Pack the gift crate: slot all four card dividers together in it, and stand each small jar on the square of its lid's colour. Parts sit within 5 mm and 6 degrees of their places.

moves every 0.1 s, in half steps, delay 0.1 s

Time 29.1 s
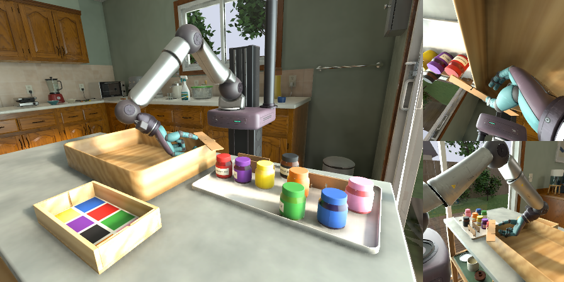C516 R483551430595506530494600498025t515527624i523566625m506566625r490540566l479539559e482462465

R534498510500502500500
R535500512
R532500511
R527498510501500502500
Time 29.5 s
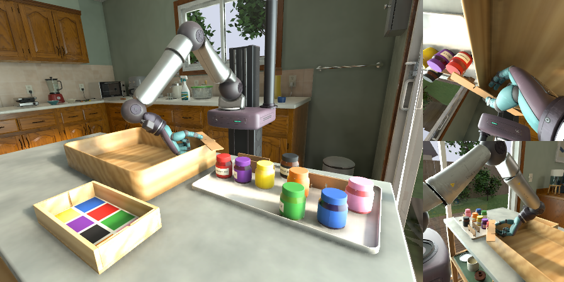C516 R488551431596506529494600498025t515527624i523566625m506566625r490540566l479539559e484460465

R518498508
hold
hold
Rt500505500i500496500m500495500
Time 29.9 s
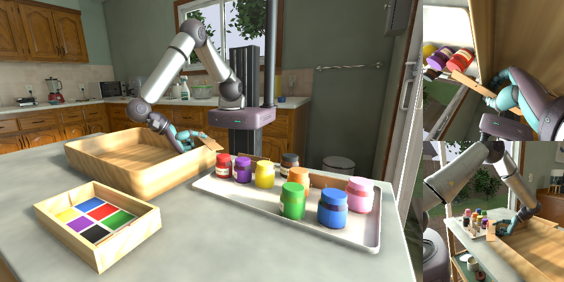C516 R491551432596507529494600498025t515527624i523566625m506566625r490540566l479539559e486458466

hold
Ri500496500
Rt500504500i500495500m500495500
Rt500504500m500495500
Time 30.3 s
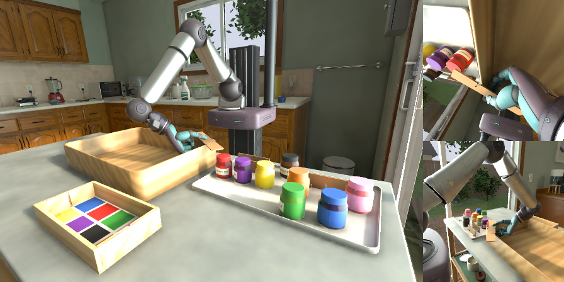C516 R491551432595507529494600499015t515532624i524562625m506561625r490540566l479539559e486458466

Rt500504500i500495500m500495500
Rt500504500i500495500m500495500
Rt500504500i500495500m500495500
Rt500504500i500495500m500495500
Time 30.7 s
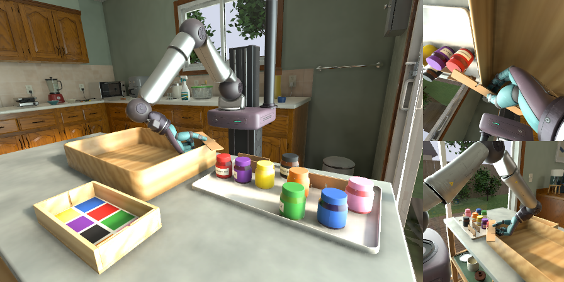C516 R491551432595507529494600499004t515536625i524556625m506555625r490540566l479539559e486458466

Rt500499500i500495500m500496500
Rt500503498i500499499m500499499
Rt501511496i499497498m499496497r500500498l500500498
Rt502519493i498495497m499494496r500500497l501500497
